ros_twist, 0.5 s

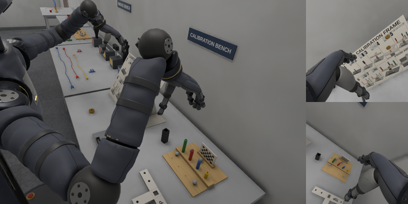R 510 -378 362, -1 0 -100, 100 0 -1, 96, tips 15 -12 123, 21 106 124, 4 106 125, -13 107 122, -28 104 102. L 514 203 340, -1 0 -100, -100 0 1, 96, tips 15 12 123, 21 -106 124, 4 -106 125, -13 -107 122, -28 -104 102. Base. Camera 199 -736 683, 44 71 -55, 87 -48 8

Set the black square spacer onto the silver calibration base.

right_twist: {linear: {x: -0.001, y: -0.002, z: -0.001}, angular: {x: 0.00, y: 0.00, z: 0.00}}
right_gripper: {position: 0.096}
right_thumb: {thumb_x: 0.000, thumb_y: 0.000, thumb_z: 0.000}
right_index: {index_x: 0.000, index_y: 0.000, index_z: 0.000}
right_middle: {middle_x: 0.000, middle_y: 0.000, middle_z: 0.000}
right_ring: {ring_x: 0.000, ring_y: 0.000, ring_z: 0.000}
right_little: {little_x: 0.000, little_y: 0.000, little_z: 0.000}
left_twist: {linear: {x: 0.001, y: -0.002, z: 0.000}, angular: {x: 0.00, y: 0.00, z: 0.00}}
left_gripper: {position: 0.096}
left_thumb: {thumb_x: 0.000, thumb_y: 0.000, thumb_z: 0.000}
left_index: {index_x: 0.000, index_y: 0.000, index_z: 0.000}
left_middle: {middle_x: 0.000, middle_y: 0.000, middle_z: 0.000}
left_ring: {ring_x: 0.000, ring_y: 0.000, ring_z: 0.000}
left_little: {little_x: 0.000, little_y: 0.000, little_z: 0.000}
cmd_vel: {linear: {x: 0.006, y: 0.000}, angular: {z: 0.012}}
